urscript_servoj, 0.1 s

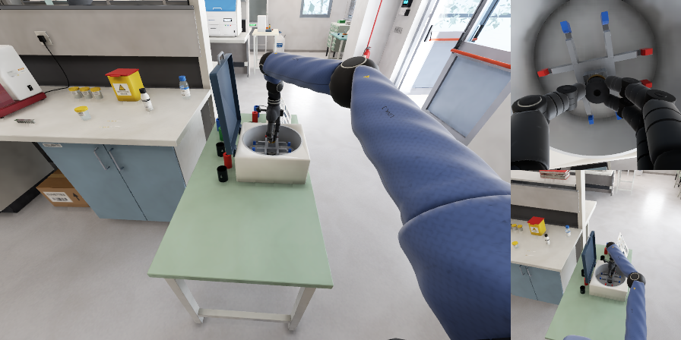R joints 98 17 -112 40 -82 18 143, 1044 -287 179, 1 -1 -100, 87 -49 1, 25, tips 0 -25 176, 15 22 178, -15 23 177. Torso joints 634. Base. Head -11 40. Camera 142 -21 739, 75 -14 -65, -19 -98 0
servoj([1.7026, 0.3013, -1.9508, 0.7044, -1.4360, 0.3218, 2.4908])
rq_move(214)
set_thumb([0.000, -0.025, 0.176])
set_index([0.015, 0.022, 0.178])
set_middle([-0.015, 0.023, 0.177])
set_torso([0.634])
set_base([0.000, 0.000, 0.0000])
set_head([-0.1924, 0.6976])

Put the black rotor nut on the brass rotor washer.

servoj([1.7011, 0.3011, -1.9494, 0.7042, -1.4376, 0.3218, 2.5110])
rq_move(238)
set_thumb([0.000, -0.013, 0.172])
set_index([0.015, 0.010, 0.174])
set_middle([-0.015, 0.011, 0.173])
set_base([0.000, 0.000, 0.0003])
set_head([-0.1898, 0.6981])
